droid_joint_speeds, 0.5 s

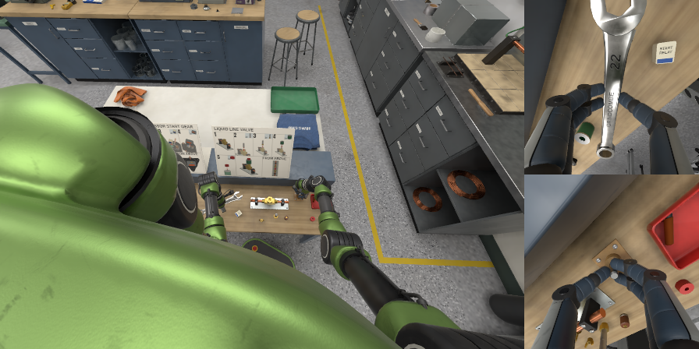R joints -21 20 44 45 -52 94, 520 12 828, 0 0 -100, -15 -99 0, 1, tips 0 -10 145, 12 7 146, -12 10 146. L joints 44 -18 97 5 -110 10, 240 371 874, 8 14 -99, -58 -80 -16, 17, tips 0 17 145, 12 -17 146, -12 -16 146. Torso joints 832. Base. Head 29 63. Camera 89 31 1817, 40 22 -89, 48 -88 0

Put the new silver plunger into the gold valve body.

[0.00, -0.10, 0.32, -0.11, -0.15, 0.18, 1.00, 0.000, 0.000, 0.000, 0.000, -0.003, -0.002, 0.000, 0.000, 0.000, 0.00, 0.00, 0.00, 0.00, 0.00, 0.00, 0.99, 0.000, 0.000, 0.000, 0.000, 0.000, 0.000, 0.000, 0.000, 0.000, 0.000, 0.000, 0.000, 0.000, 0.00, 0.00]
